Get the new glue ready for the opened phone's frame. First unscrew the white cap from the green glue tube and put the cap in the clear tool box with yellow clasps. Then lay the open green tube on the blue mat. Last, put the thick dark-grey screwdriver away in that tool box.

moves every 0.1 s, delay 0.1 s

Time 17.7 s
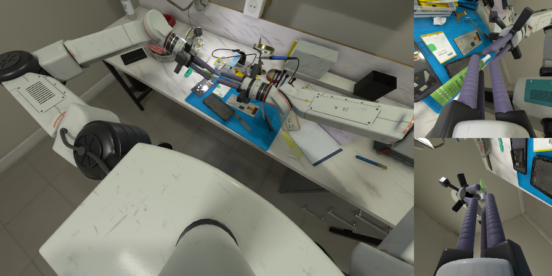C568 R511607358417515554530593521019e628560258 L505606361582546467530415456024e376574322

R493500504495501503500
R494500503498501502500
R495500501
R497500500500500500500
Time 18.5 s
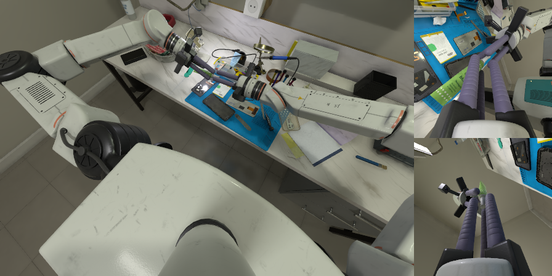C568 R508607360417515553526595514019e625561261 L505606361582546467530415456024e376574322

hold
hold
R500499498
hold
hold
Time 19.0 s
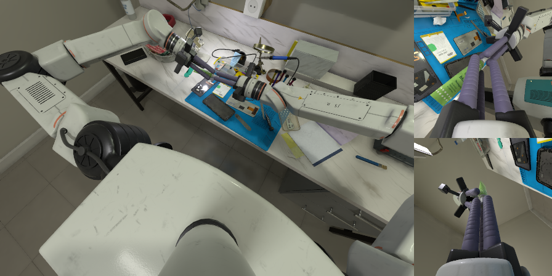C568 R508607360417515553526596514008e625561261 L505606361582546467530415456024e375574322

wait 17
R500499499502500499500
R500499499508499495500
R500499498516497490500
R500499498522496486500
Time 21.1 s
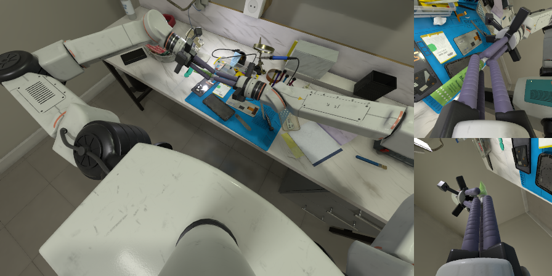C568 R508607360417515554529594520008e626562261 L505606361582546467530415456024e376574322

R500499499526496483500
R500499499533494478500
R500499498541493474500
R500499498544492472500
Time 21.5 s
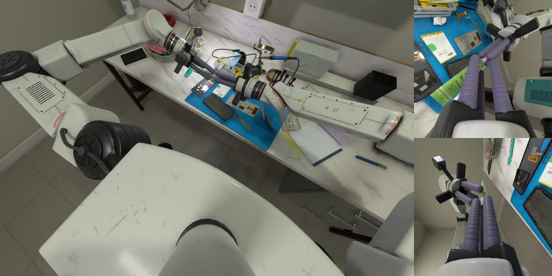C568 R508607360417515553551559563008e627566260 L505606361582546467530415456024e376574322

R500499499544492471500
R500499499544492472500 L500498499
R500499499544492472500
R500499499545493471500
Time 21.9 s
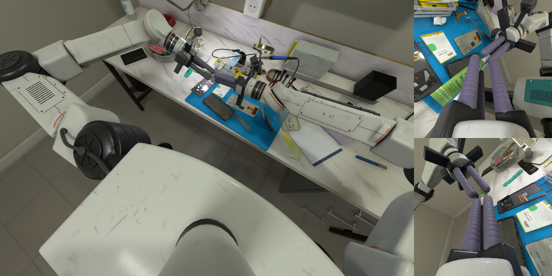C568 R508607360417515553550481584008e628573259 L505606361582547467530415456024e376574322

R500499498545493471500
R500499498544492472500
R501499499543492472500
R500499499544492471500
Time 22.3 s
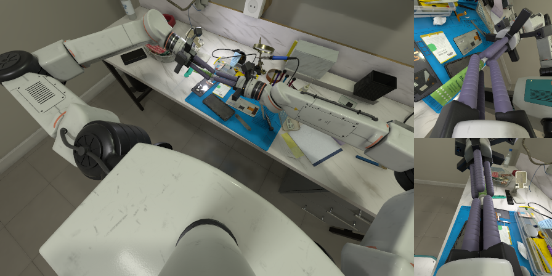C568 R508607360417514553517415550008e628578257 L505606361582547467530415456024e375574322

R500499498544492471500
R500499498544492472500
R501499499544492472500
R501499499544493471500
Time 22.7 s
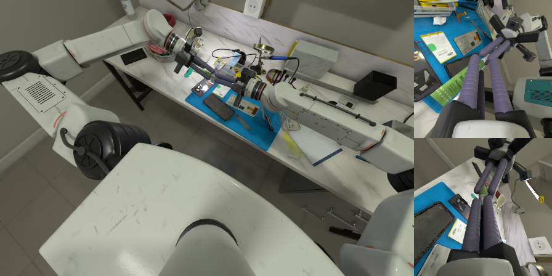C568 R508607360417514553473405484008e629582256 L505606361582546466530415456024e376574322

R500499499544493471500e499516497
R500499498544492471500
R500499498546491470500
R500499499545492471500
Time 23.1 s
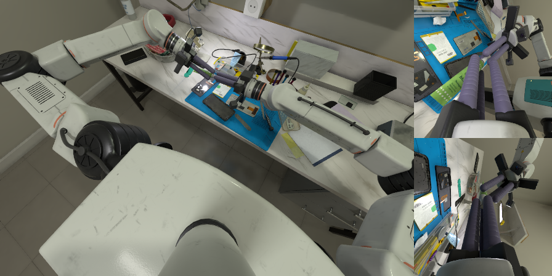C568 R508607360417515553446457428009e628588255 L505606361582546466530415456024e376574322

R500499499545492472500
R500499498544492472500
R501499498544493472500
R501499498543493472500
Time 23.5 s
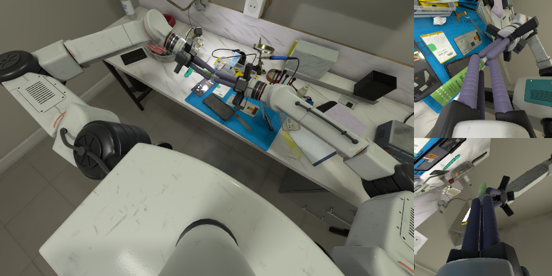C568 R508607360417514553455537419009e627598253 L505606361582546466530415456024e375574322

R501499498541493473500
R501498498539493475500
R501499498538494476500e491524495
R502499498530495481514
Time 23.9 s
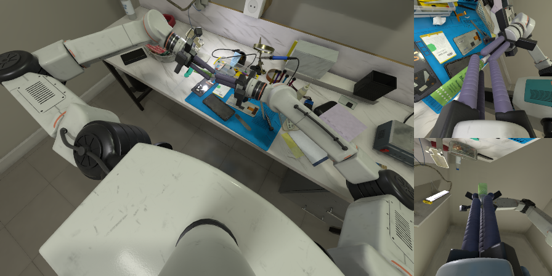C568 R508607360417515553489590458009e624608251 L505606361582546466530415456024e376574322

R501499498514498491509
R501499498503500498500
hold
R500498499500500500500
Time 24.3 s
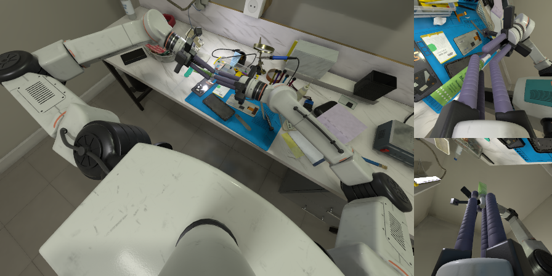C568 R509607360417515554502597476018e623612250 L505606361582546467530415456024e376574322

hold
R500499499493501505500
R500499498478504515500e503492502
R500499498467506522500
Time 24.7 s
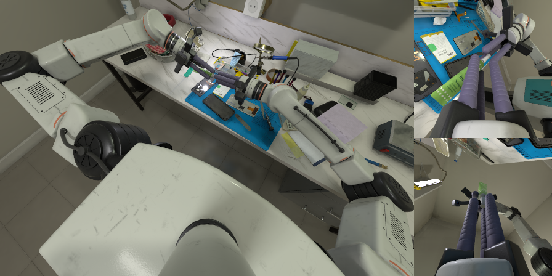C568 R508607360417514554495594467018e623611250 L505606361582546467530415456024e376574322

R500498498462506525500
R501498499460507526500e506480505
R500499499458507527500
R499499498457507528500
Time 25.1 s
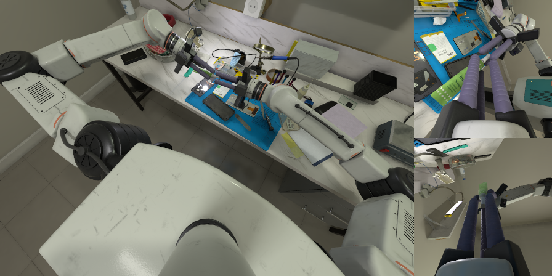C568 R509607360417514554460551424018e626602251 L505606361582546467530415456024e376574322

R500499499456508529500
R501499499456508529500
R501499499456507529500
R500498498456507529500
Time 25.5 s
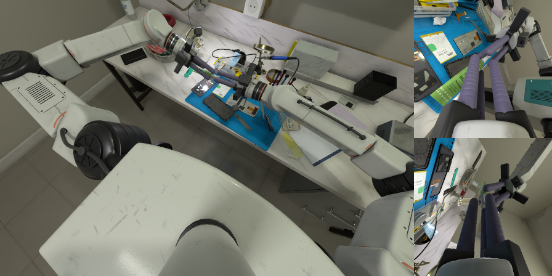C568 R509607360417514554445472422018e628592254 L505606361582546467530415456024e376574322

R500499498456508528500
R500499499456508528500
R500499499457507529500
R500499499457507529500
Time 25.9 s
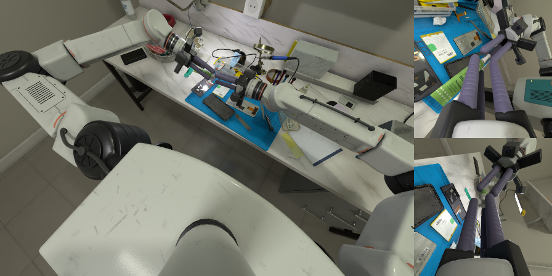C568 R509607360417515554465411471018e629585255 L505606361582546467530415456024e376574322

R500499498456508529500
R500498498456508528500
R500499498456507528500
R500498499456508529500
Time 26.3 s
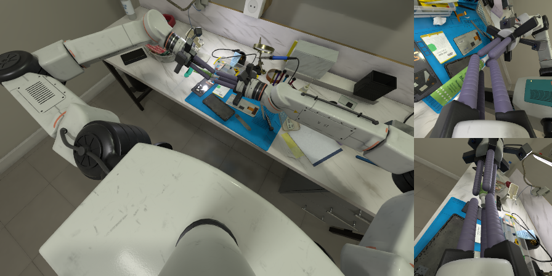C568 R508607360417515553509408539018e629580256 L505606361582546467530415456024e376574322

R500499499456508529500
R500499499457508529500
R500499499456508529500
R500499498456507529500
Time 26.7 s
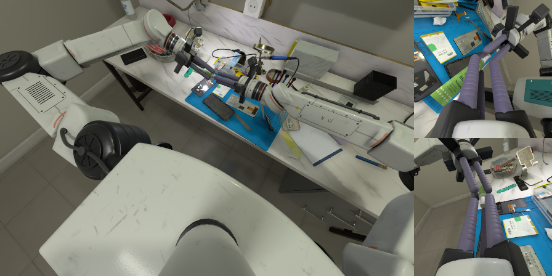C568 R508607360417514554547466581018e629576257 L505606361582546467530415456024e375574322

R501499499456507528500
R501499499457508528500
R500498499457508529500e496488504
R499499498456507529500e496487505 Le501499502
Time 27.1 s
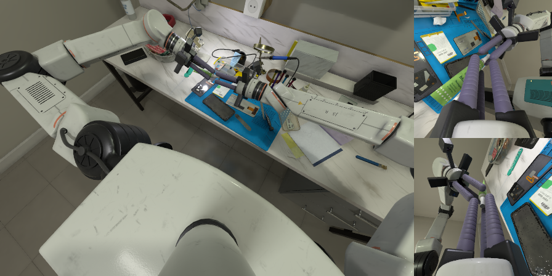C568 R509607360417514554554545571018e628570258 L505606361582546467530415456024e376574322

R499499499457507527500
R499499499458507527500
R499500500470506519500
R500499500488502508500
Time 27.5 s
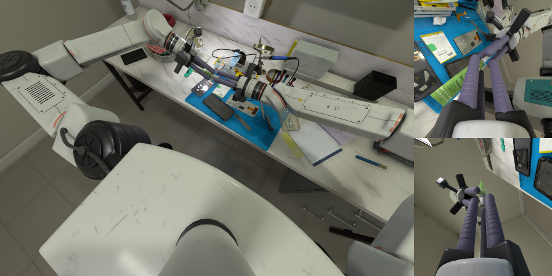C568 R508607360417515553529594520018e626563260 L505606361582546467530415456024e376574322

R500499498498500502500
hold
hold
hold
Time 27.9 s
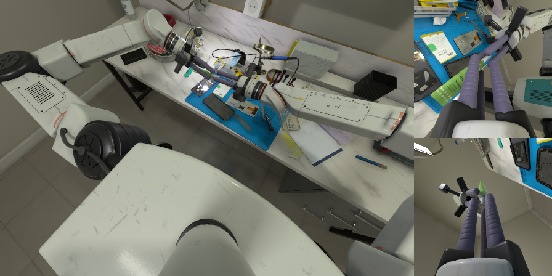C568 R508607360417514553526596514018e626562261 L505606361582546467530415456024e375574322

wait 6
R500499499500500500482
hold
hold
hold
hold
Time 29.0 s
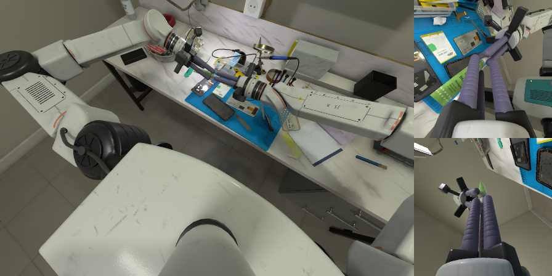C568 R508607360417515553526596514009e626562261 L505606361582546467530415456024e375574322

hold
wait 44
R500499498502500499500
R500499498516497490500
R500499498532494479500
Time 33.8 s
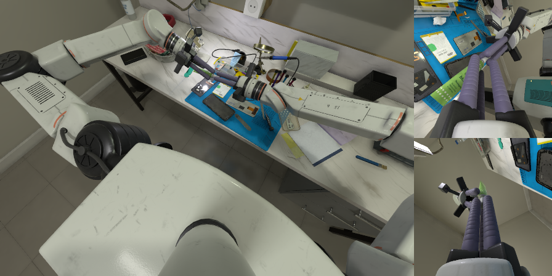C568 R508607360417514553529594519009e626563261 L505606361582546466530415456024e376574322

R500499499540493474500
R500499498543493472500
R500499498544493472500
R500499498544492472500
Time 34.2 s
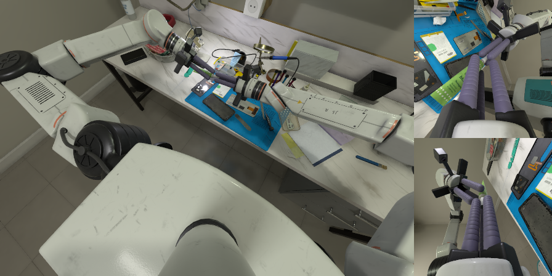C568 R508607360417515554554547570009e627568259 L505606361582546466530415456024e376574322

R500499499544492471500
R500499499545492471500
R500499498545492472500
R500499498544492472500
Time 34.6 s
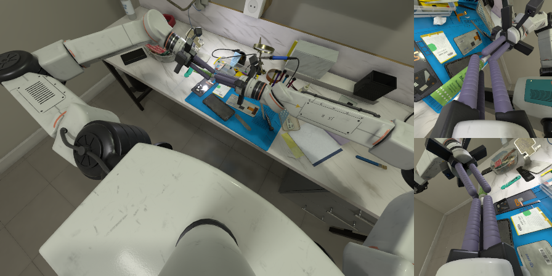C568 R508607360417515553547467582009e628574258 L505606361582547466530415456024e376574322

R501499498544493471500
R500499499544493471500
R500499499544492471500
R500499499544492472500
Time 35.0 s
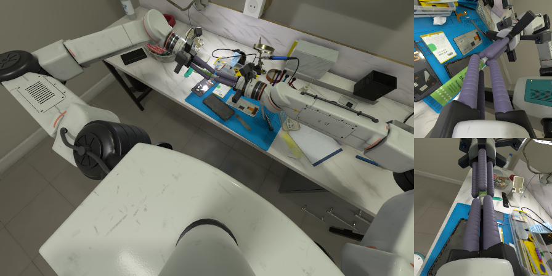C568 R508607360417515554510409540009e629579257 L505606361582547466530415456024e376574322

R500499498544492472500
R501499498544492471500
R500499499544492471500
R500499499544492471500
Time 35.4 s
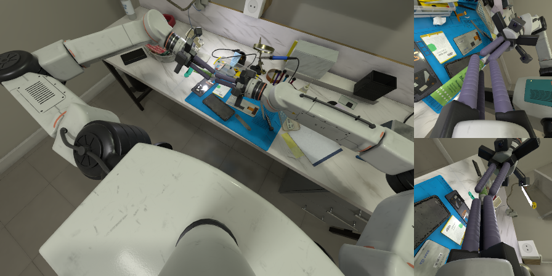C568 R508607360417515553466410472009e629583256 L505606361582547466530415456024e375574322

R500499499544492472500
R500499498544492472500
R500499498545493471500
R500499499545493471500e496521497
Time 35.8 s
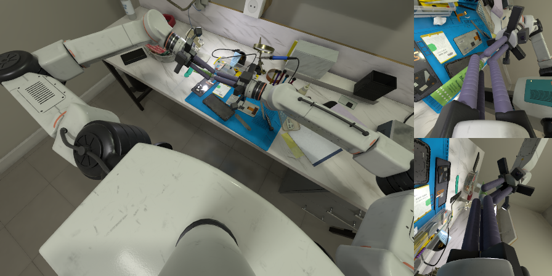C568 R508607360417515553445470422009e628589255 L505606361582546467530415456024e375574322

R500499499544492471500
R501499499544492472500
R500498499543493473500
R500499499541493473500e491527496
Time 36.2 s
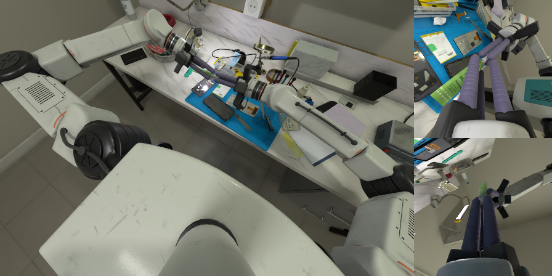C568 R508607360417514553460549423009e627599253 L505606361582546467530415456024e375574322

R501499498531495480500
R502499497514498491500
R502498497
R501498498500500500500
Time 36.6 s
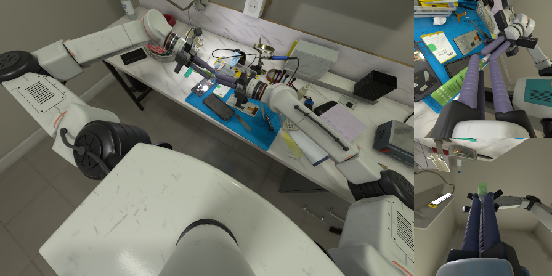C568 R509607360417515554479581446009e624607251 L505606361582546467530415456024e375574322

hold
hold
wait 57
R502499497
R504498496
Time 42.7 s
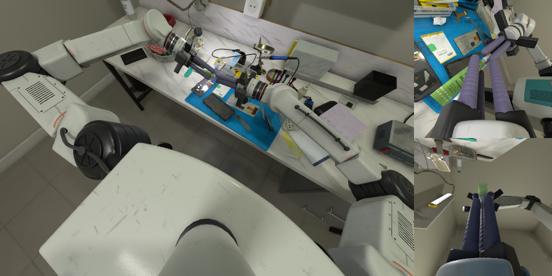C568 R509607359417515554479581445009e625607250 L505606361582546467530415456024e376574322

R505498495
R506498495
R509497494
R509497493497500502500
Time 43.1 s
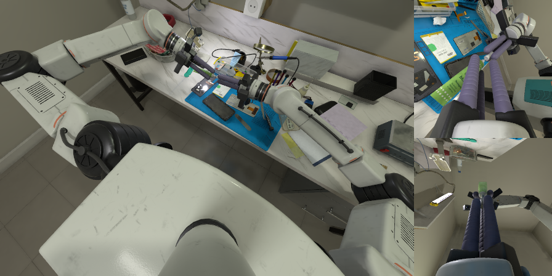C568 R511606358417515554479581445009e626607248 L505606361582546467530415456024e376574322

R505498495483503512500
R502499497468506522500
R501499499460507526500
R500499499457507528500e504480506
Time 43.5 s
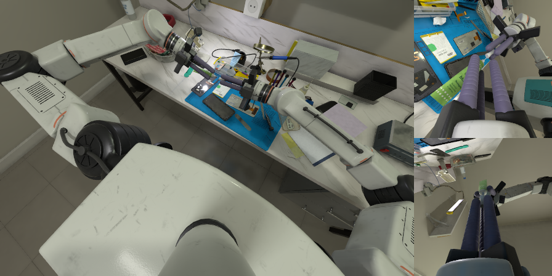C568 R513606356417514554460551424010e629602247 L505606361582546467530415456024e375574322

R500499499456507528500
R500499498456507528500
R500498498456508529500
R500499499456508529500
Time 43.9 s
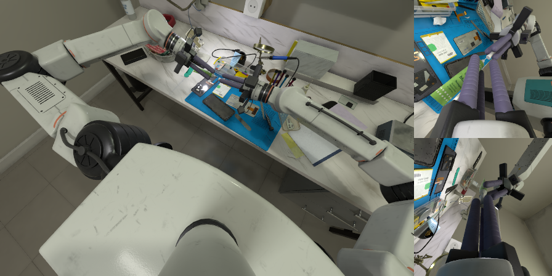C568 R513606356417515553445472421010e631592249 L505606361582546467530415456024e375574322

R500499499456507529500
R500499499457507528500
R500499498457508528500
R500499498457508528500
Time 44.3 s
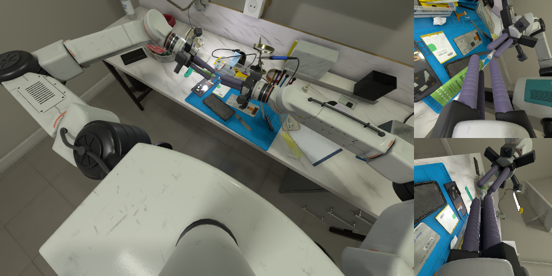C568 R513606357417515553465411470009e632585250 L505606361582546467530415456024e375574322

R502499498471505519500
R505498498489503507500
R508499499497504500500
R510501502497506498500
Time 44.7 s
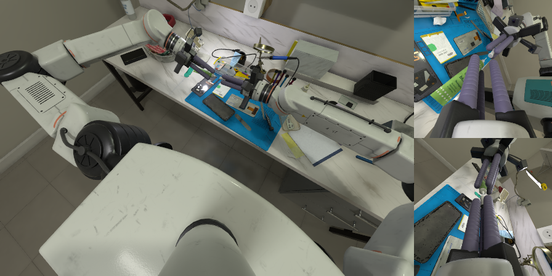C568 R515606356418515555486401506009e633581250 L505606361582546467530415456024e375574322

R512503506495509498500
R513505510493512498500
R514506512491514497500
R514506513490515497500
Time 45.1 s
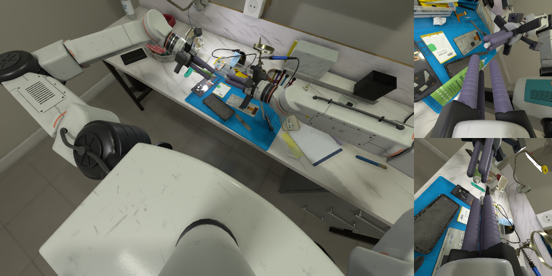C568 R520608360427523565485403518009e633572250 L505606361582546467530415456024e375574322

R514506514490516497500
R514507514491516497500
R514507513491516496500
R514507513490516496500
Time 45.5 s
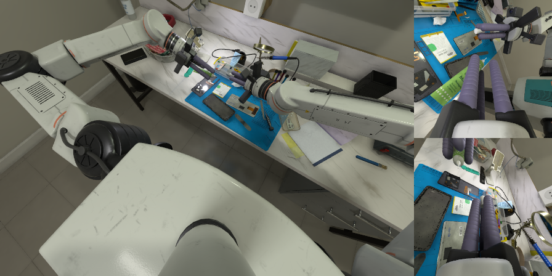C568 R526612367445536576488407535009e629556255 L505606361582546467530415456024e375574322

R514507513490516497500e472456517
R515507512490515497500
R515506512490515497500
R514506512490516497500
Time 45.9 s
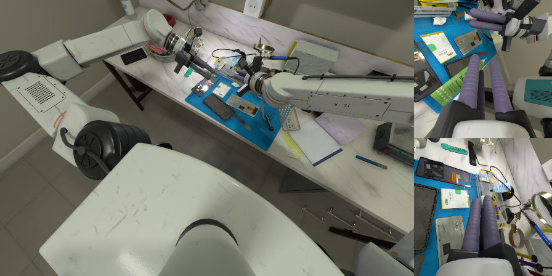C568 R533615373465550580494414551009e618538261 L505606361582546466530415456024e376574322

R514506512491516496500
R514506511491516496500
R514506510490516497500
R514507510490515497500
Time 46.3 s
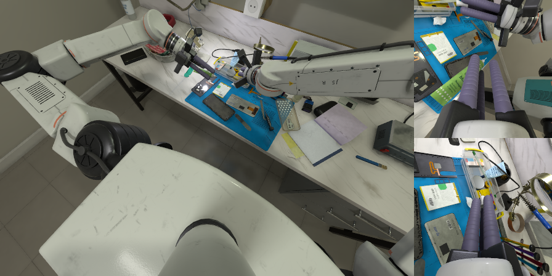C568 R539619379487562577504422563009e602524267 L505606361582546466530415456024e376574322

R512508511491513497500
R511510513493512498500
R509513514495509499500
R506516516497506499500
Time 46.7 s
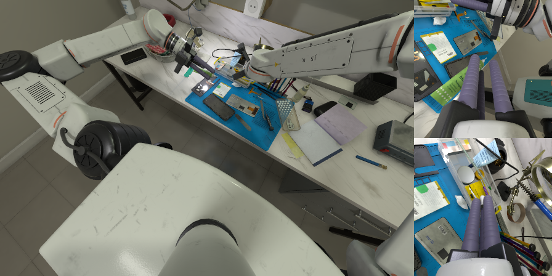C568 R544622384503571571513430570009e585517273 L505606361582546467530415456024e376574322

R505517515498503499500
R503516514
R501513510
R501510505
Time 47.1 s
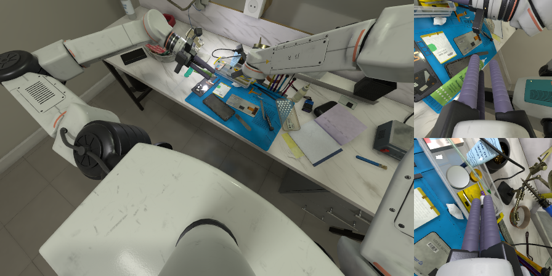C568 R546631392507573567516432572009e580524279 L505606361582546467530415456024e376574322

R500506501
R500502500
R500501499
hold
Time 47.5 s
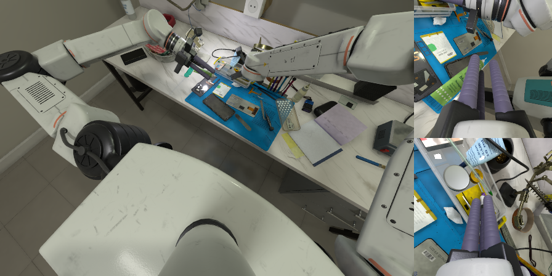C568 R546634394507573568516432572009e579527281 L505606361582546467530415456024e376574322

hold
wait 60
R501499498500500500514
R501499498500500500505
hold
